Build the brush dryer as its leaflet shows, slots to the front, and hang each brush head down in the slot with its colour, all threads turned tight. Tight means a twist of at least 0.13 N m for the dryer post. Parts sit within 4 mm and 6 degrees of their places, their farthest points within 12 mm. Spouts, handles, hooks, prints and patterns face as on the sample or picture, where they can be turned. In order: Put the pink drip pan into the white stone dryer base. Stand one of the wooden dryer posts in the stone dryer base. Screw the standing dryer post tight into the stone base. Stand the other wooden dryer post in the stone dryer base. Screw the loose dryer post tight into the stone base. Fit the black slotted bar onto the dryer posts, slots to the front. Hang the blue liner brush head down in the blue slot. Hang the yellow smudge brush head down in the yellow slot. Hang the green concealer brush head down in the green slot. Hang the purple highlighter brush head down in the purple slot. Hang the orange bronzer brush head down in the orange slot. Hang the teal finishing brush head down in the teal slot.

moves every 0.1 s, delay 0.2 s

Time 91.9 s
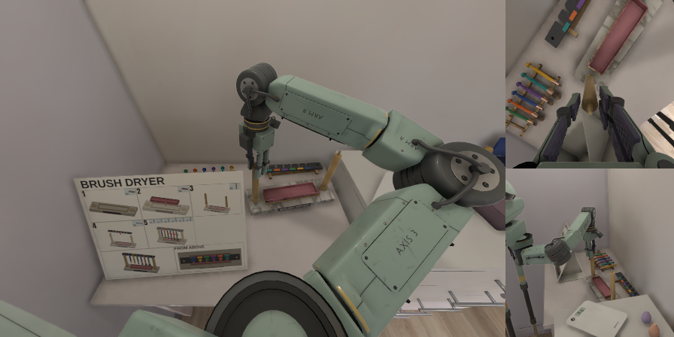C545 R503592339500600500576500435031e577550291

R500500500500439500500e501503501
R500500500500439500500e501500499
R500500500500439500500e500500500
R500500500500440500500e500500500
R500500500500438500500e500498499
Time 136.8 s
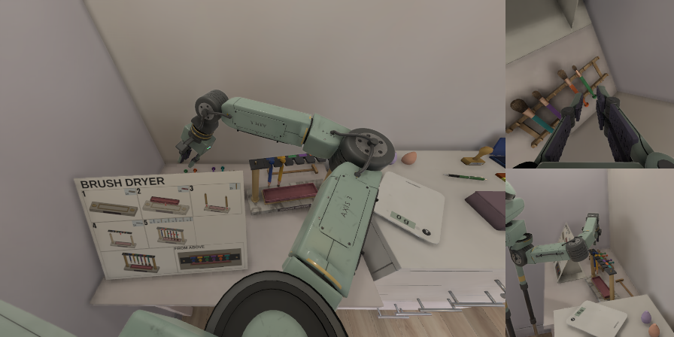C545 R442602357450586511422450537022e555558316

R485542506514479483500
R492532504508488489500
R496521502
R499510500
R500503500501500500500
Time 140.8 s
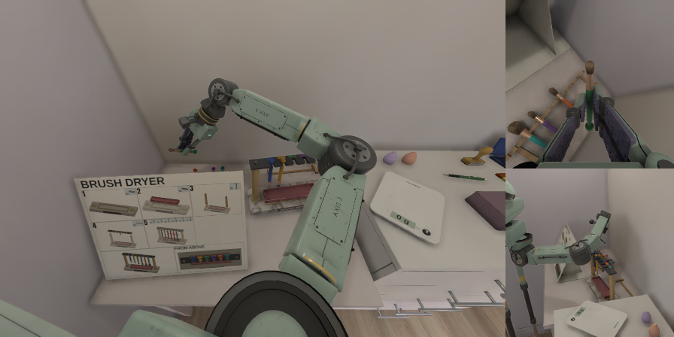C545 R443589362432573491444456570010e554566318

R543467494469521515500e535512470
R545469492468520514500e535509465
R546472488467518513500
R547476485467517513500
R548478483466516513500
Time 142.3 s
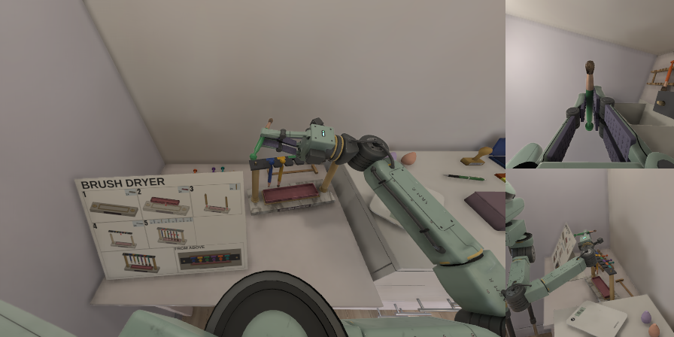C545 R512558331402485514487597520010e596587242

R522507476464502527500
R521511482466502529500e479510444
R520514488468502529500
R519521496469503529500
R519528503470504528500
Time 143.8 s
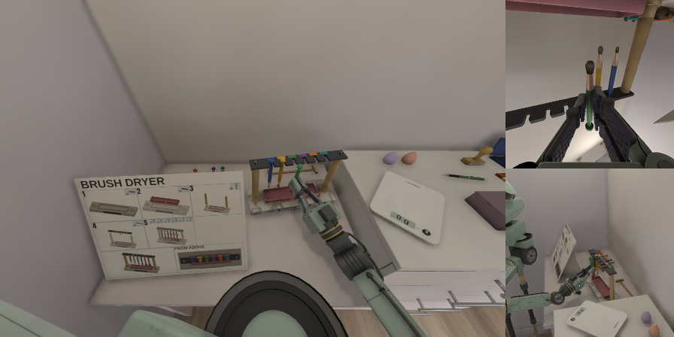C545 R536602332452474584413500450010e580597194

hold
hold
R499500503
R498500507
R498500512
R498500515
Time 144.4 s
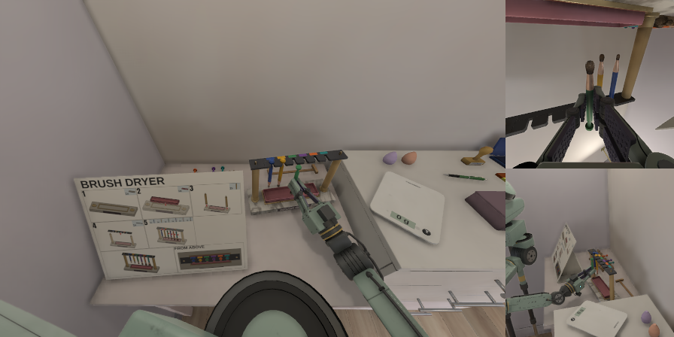C545 R536604333452476585413500451010e580597195

R497500516
R497501515
R498501511
R498500508
R499501504
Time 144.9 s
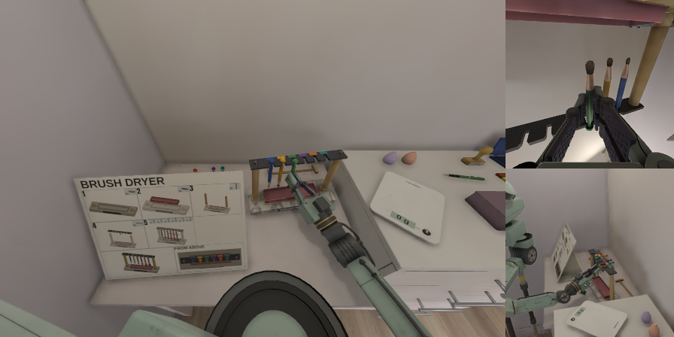C545 R535604340452476584413500451010e583602202

hold
R500502500
R500501500500500500511
R500501500
hold
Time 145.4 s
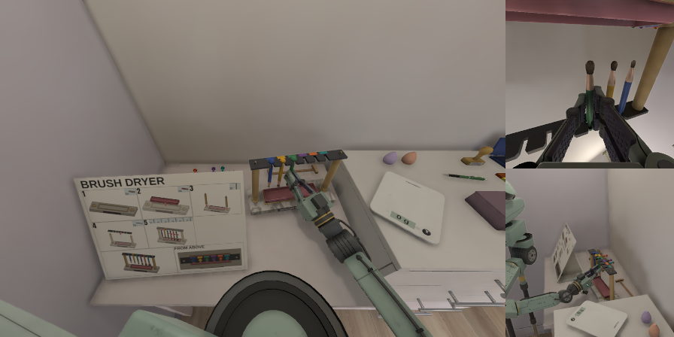C545 R534605342452476585413500451010e583604204

hold
hold
hold
R503501495
R506501489501500500500
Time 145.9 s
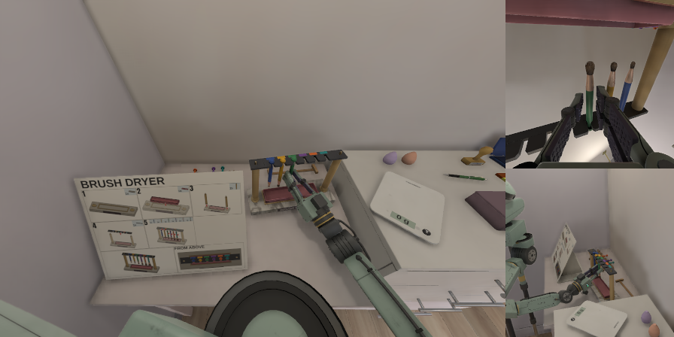C545 R534605342452476584413500451022e583604204

R509496482503499497500
R510488480505499494500
R507473484510498488500
R502459489515497482500
R496450491519496477500
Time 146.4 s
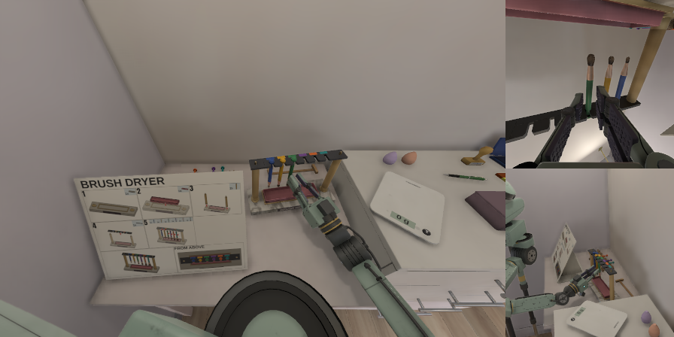C545 R538603336451475583413506450021e582598198

R491448491521495474500
R484449490523493471500
R478451489525492468500
R472457489526491467500e509471515
R470464490527490466500
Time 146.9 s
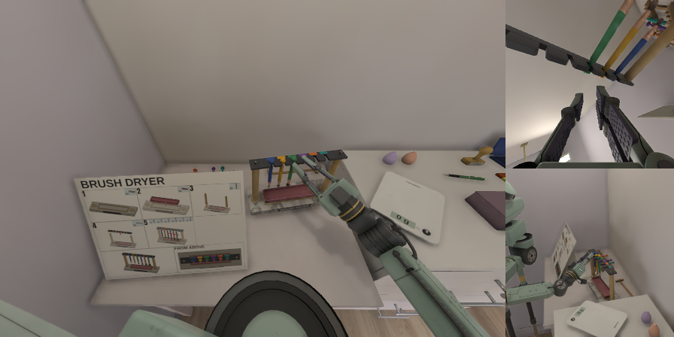C545 R535578330433474570431556454021e584584198

R468472492528489465500
R468480494528488466500
R468486497529487467500
R470492500529487468500e508478532
R471497504531486469500e507478536
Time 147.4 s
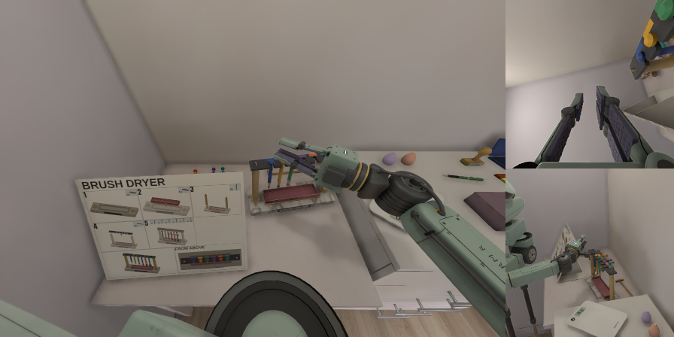C545 R519562326411497546489598486021e589570208

R472500508532484470500
R475503513534483470500
R476507517534482471500
R477510522535480473500e501486551
R477511527537478474500e498487554
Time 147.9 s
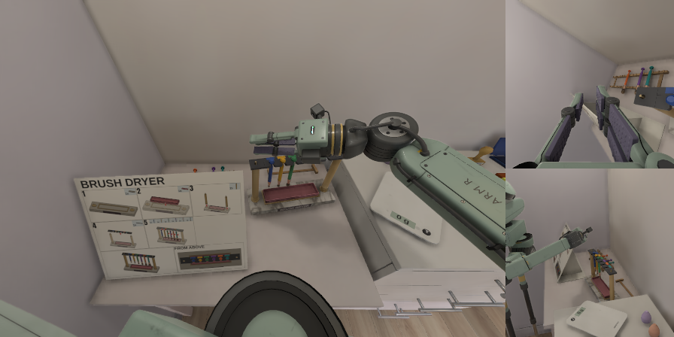C545 R504559329408529528539580546021e593559229

R478514530536477475500
R477516534537476475500
R476520538537474476500
R476524540537472477500
R476527539535470478500e480501556
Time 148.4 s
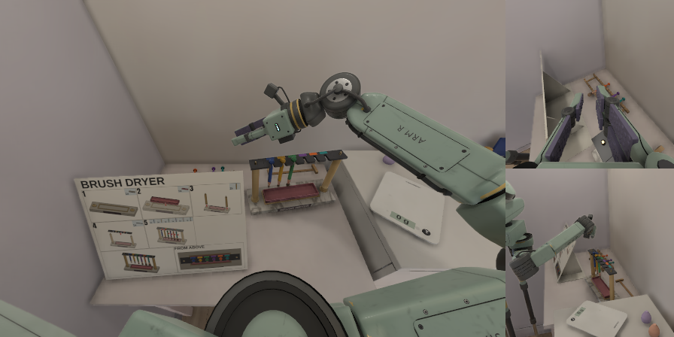C545 R492566343419555520532512594021e591553258

R475530537532470478500e477500552
R474534535530469478500e474502550
R474538532528468479500e472506548
R475542527524467479500e471505543
R476544522521466479500
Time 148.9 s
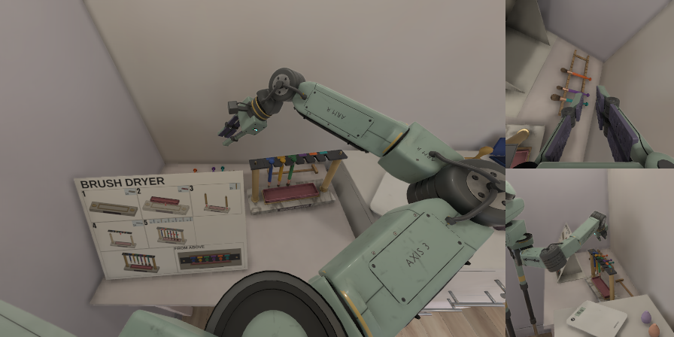C545 R479580363434573519471452583021e580554288

R477547514517466479500
R479550507513465478500
R483551496508465478500
R486549487503466478500
R490542482499474482500
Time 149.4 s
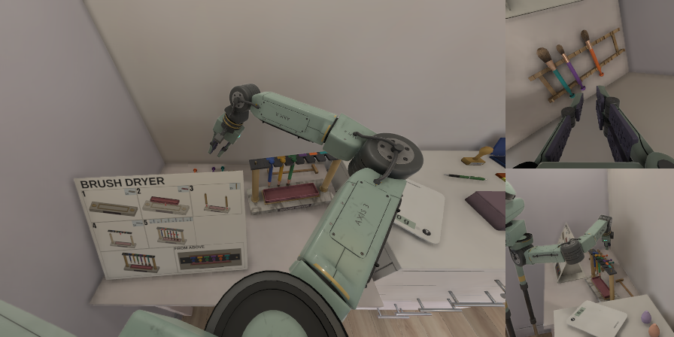C545 R466604373455589512415454527021e563558309

R493533483497482487500
R496525489498491493500
R497517496
R499509499
hold
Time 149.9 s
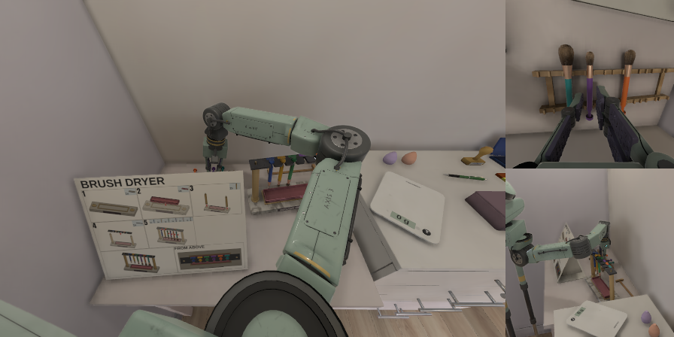C545 R461624366479598498403479487021e550560319

R500500500
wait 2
R499503500
R499506500
R498511500
R497513500
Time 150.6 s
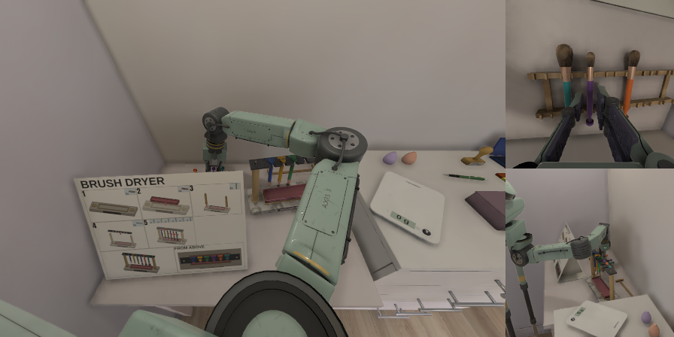C545 R460627366480598498403479488021e550561320

R497512500
R498509500
R499505500
hold
hold
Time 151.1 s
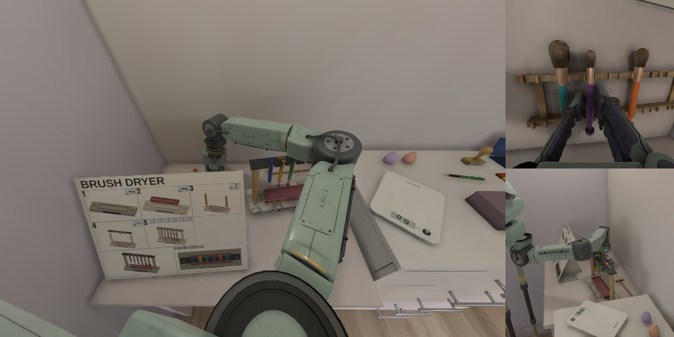C545 R459632366480598498403480488021e549564321

R500500500499500500485
hold
hold
hold
hold
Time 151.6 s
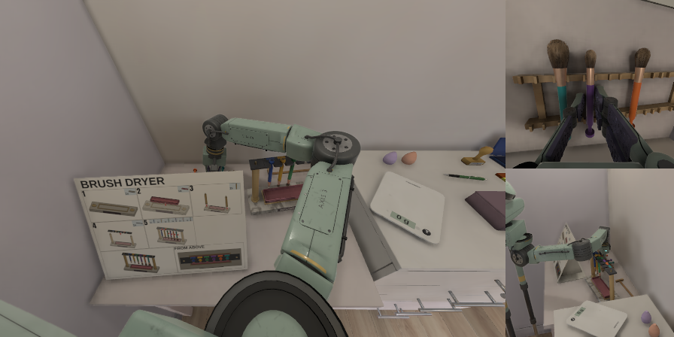C545 R459633366480598497403479488014e548565321

hold
hold
hold
hold
hold
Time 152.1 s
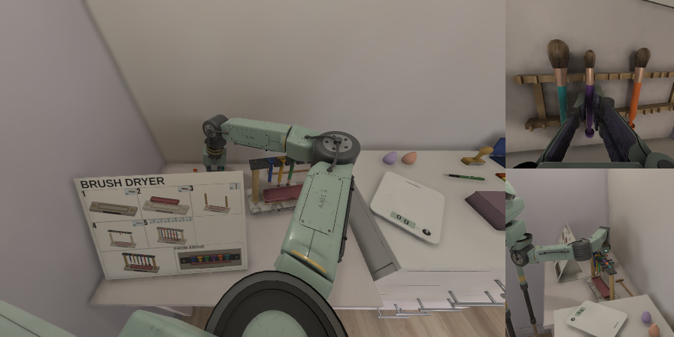C545 R459633366480598497403479488010e548565321

R500494500
R500486500
R500477500500501501500
R500470498498503502500
R500460493492509507500
R500453488484517513500e515494490
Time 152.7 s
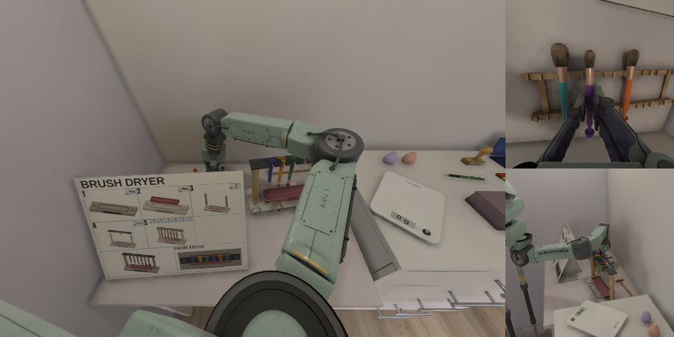C545 R459626366479598497403478489010e549562320

R504449485479522516500
R507447484476524517500
R514447483475525517500
R520449484474526515500
R525452485473525513500
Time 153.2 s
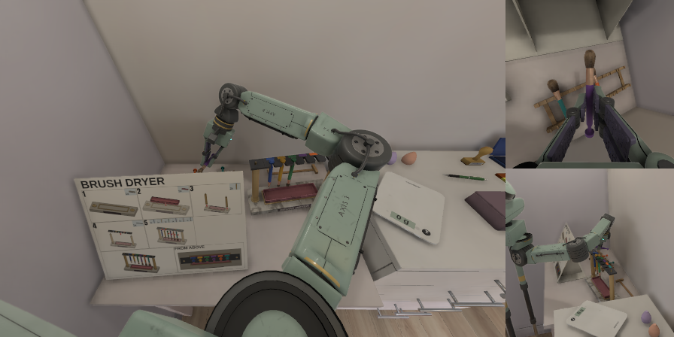C545 R461600359452585480414459531010e557560315

R529455485472525512500e531501470
R534459485471525511500e532500465
R539461484470525509500e532501461
R541467483468525508500e532501455
R544471481465526508500e531501450
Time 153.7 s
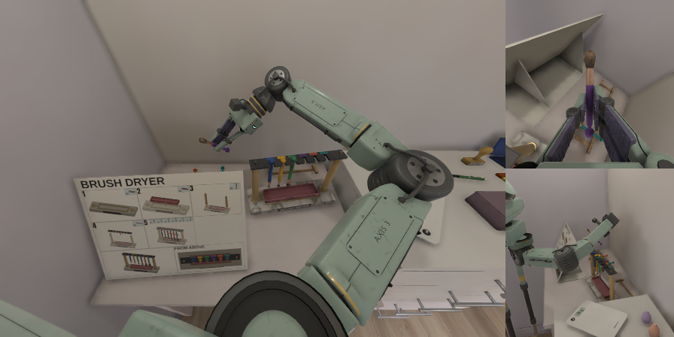C545 R476576351424559474450473582010e574561299

R546476479463526508500e529498443
R546481478462525507500
R546487476459525508500
R543492475458525509500e515496432
R540497475457524510500e509494431
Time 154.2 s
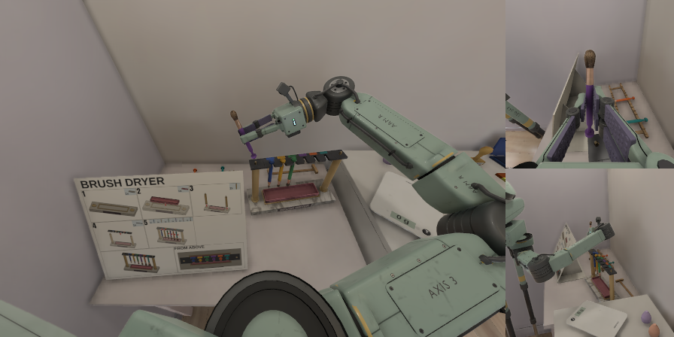C545 R499563340407533484495530595010e590560271

R537501476457522511500e503492433
R533505477458520513500e498494437
R529508479459520515500e493493439
R527509479459519517500e488491441
R524510481461518519500e485492446
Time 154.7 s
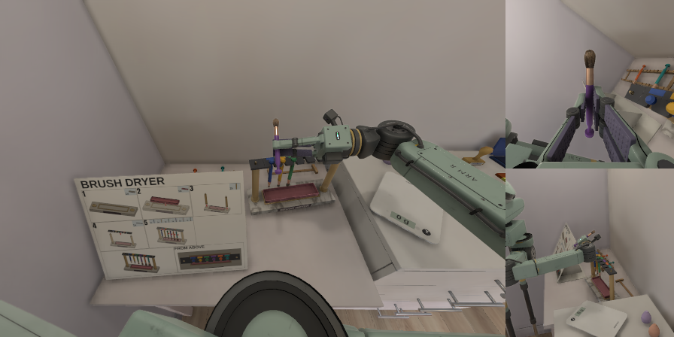C545 R519563327401509509512589543010e594557235

R522512484462517522500e483493450
R519513487465516524500e482493457
R518514490466516525500e480492460
R517515493468516527500e480493464
R517517497470516529500e482497470
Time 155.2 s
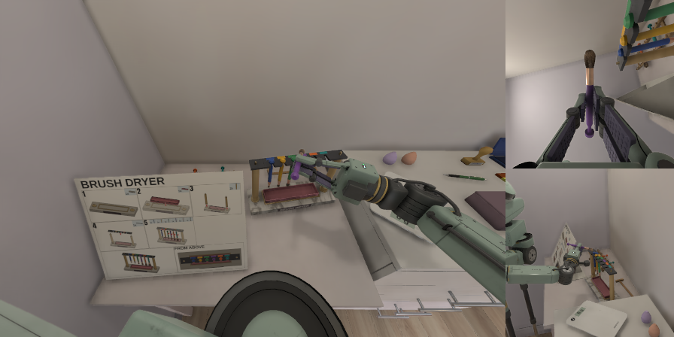C545 R531569319410488542477594477010e586554207

R516518502473516529500e485500475
R517522507473517530500e488504480
R516526512474517528500e492506486
R516534519474518527500e497512490
R514540524475517523500e503519496
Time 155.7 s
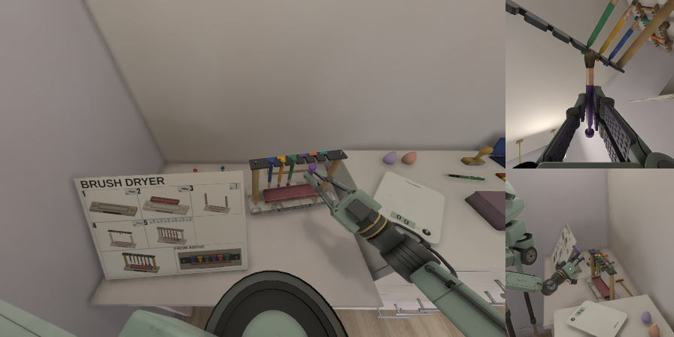C545 R540579319438477575425546452010e577553193

R508542527478514516500e510525504
R503539526481510509500
R500531520486506504500
R499518512491503501500
R499508506
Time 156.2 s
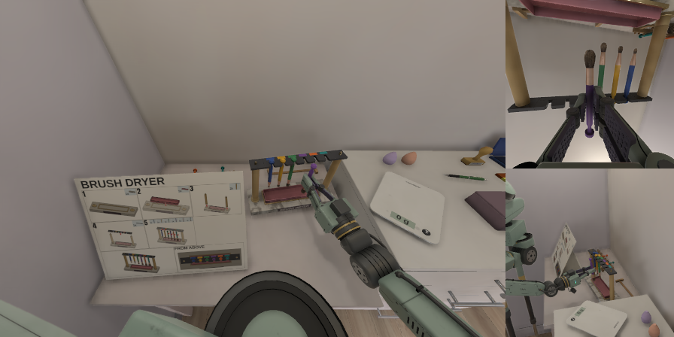C545 R545599332464495593407502464010e580565192

hold
R500500501
hold
hold
R500500504
R499500508
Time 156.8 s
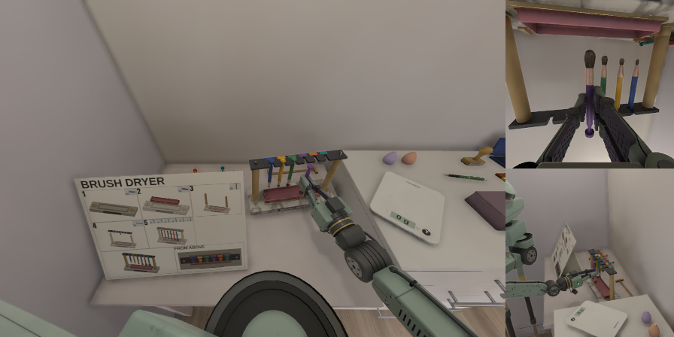C545 R544603334466500594406500466010e582570194

R499500512
R499500514
R498500515
R497500514
R498500511
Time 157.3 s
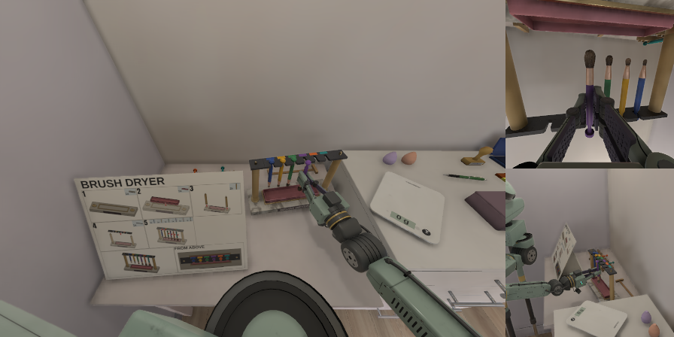C545 R544603340466500594406500466010e584576197

R499501508
R500501504
R500501502
R500501500
R499501500500500500512
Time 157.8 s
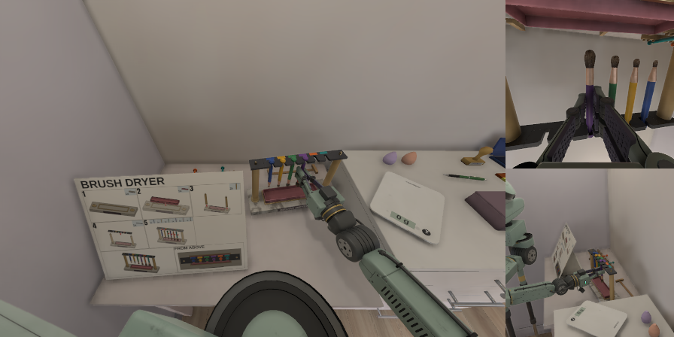C545 R543603344466500594406500466010e586585200

hold
R500501500
hold
hold
hold
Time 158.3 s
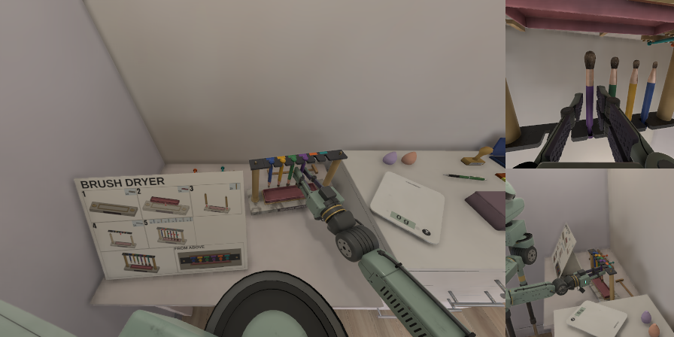C545 R543603344466500594406500466022e585586200

R502500494
R505499487500500499500
R510494480502500496500e493458488
R514487478505500493500e490453485
R517473482511500484500e487461485
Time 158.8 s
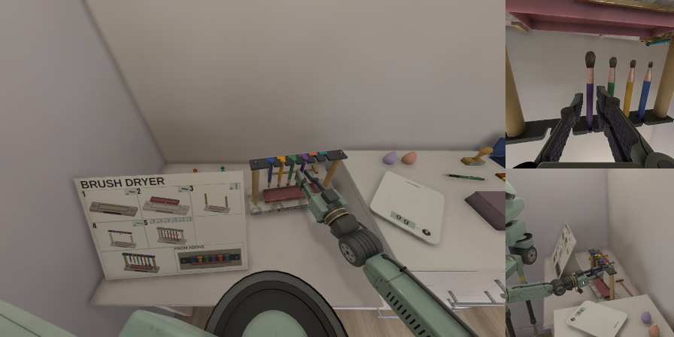C545 R544603340466500594406501466022e585580199

R519460487517500475500e487470487
R515452491521498466500
R509449492524495460500
R499454493525492458500
R491459495525490456500e498483503
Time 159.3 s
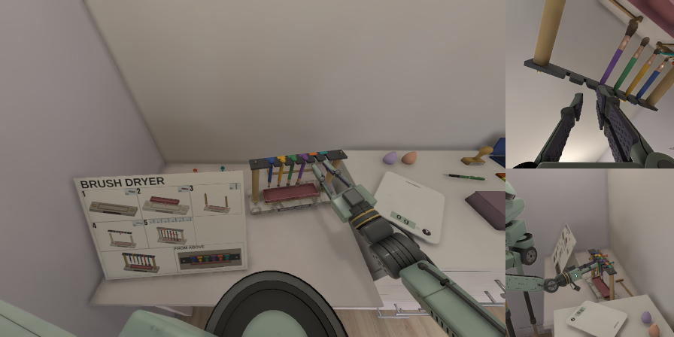C545 R552584332462491592417548471022e578561191

R483468498524489458500e503487511
R478475501524487459500e508491516
R474482503524485460500e512495522
R472488506525484461500e514494526
R471493508525483464500
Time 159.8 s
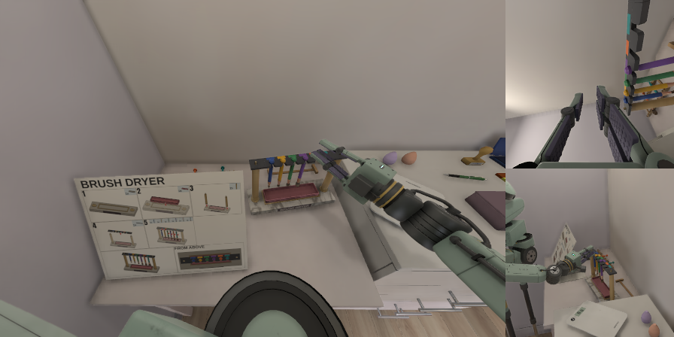C545 R545566331436493577483598495022e578552195

R469496510526482464500
R468501512527481466500
R466504514528479468500e516498546
R464507517529477470500e515498552
R463509518530476471500e512499556
